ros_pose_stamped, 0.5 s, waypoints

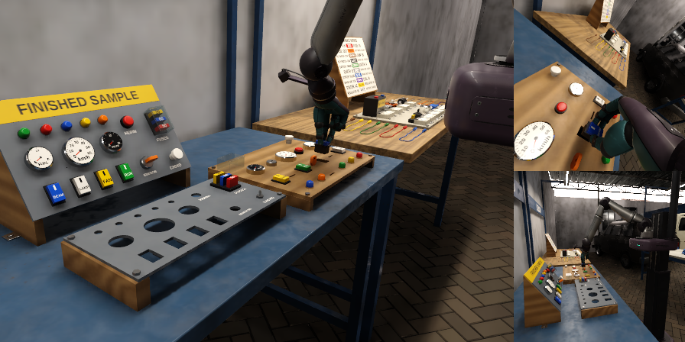R 509 -291 60, 0 0 -100, 0 -100 0, 15, tips 15 32 124, 24 62 125, 7 62 125, -10 41 58, -21 40 52. Base. Camera 58 682 335, 53 -78 -33, -82 -57 4
pose: {position: {x: 0.5088, y: -0.2914, z: 0.0605}, orientation: {x: -1.000, y: 0.002, z: -0.002, w: 0.001}}
gripper: {position: 0.0151}
thumb: {thumb_x: 0.0155, thumb_y: 0.0322, thumb_z: 0.1241}
index: {index_x: 0.0242, index_y: 0.0623, index_z: 0.1252}
middle: {middle_x: 0.0072, middle_y: 0.0622, middle_z: 0.1254}
ring: {ring_x: -0.0095, ring_y: 0.0407, ring_z: 0.0577}
little: {little_x: -0.0213, little_y: 0.0402, little_z: 0.0520}
base: {forward: 0.0000, left: 0.0000, turn_left: 0.000}

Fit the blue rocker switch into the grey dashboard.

pose: {position: {x: 0.5013, y: -0.1687, z: 0.0948}, orientation: {x: -1.000, y: 0.002, z: -0.002, w: 0.001}}
gripper: {position: 0.0007}
thumb: {thumb_x: 0.0187, thumb_y: 0.0617, thumb_z: 0.1113}
index: {index_x: 0.0217, index_y: 0.0480, index_z: 0.1202}
middle: {middle_x: 0.0052, middle_y: 0.0465, middle_z: 0.1183}
ring: {ring_x: -0.0096, ring_y: 0.0408, ring_z: 0.0576}
little: {little_x: -0.0216, little_y: 0.0418, little_z: 0.0505}
base: {forward: -0.0005, left: 0.0004, turn_left: 0.000}
